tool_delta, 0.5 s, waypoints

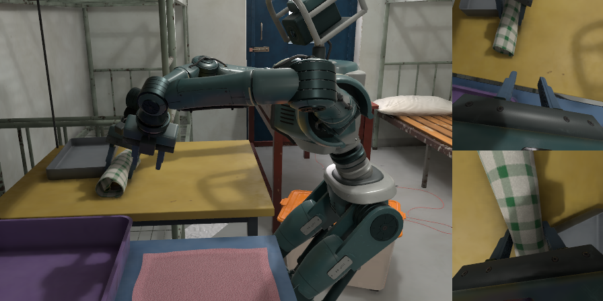R -309 416 1175, -33 93 -14, -94 -33 -3, 55. L -187 321 971, -23 82 52, 97 24 4, 43. Base. Camera 444, 0 29 96, 100 2 0

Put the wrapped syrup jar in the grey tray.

R504512468500500500486 L500500500 B500500500
